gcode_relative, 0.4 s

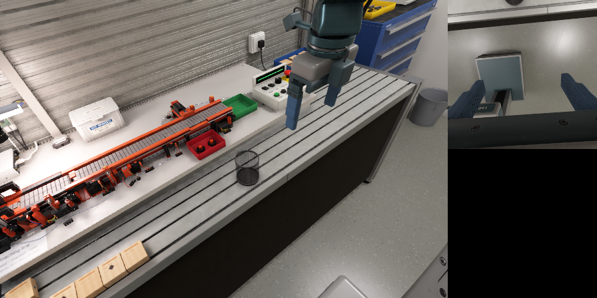R 371 -241 312, 7 0 -100, 0 -100 0, 104. Camera 134 108 591, 64 -37 -68, -58 -81 -10

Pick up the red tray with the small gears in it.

G91 G1 X79.4 Y31.9 Z-43.2 A0.1 B-3.5 C-0.1 S77.8
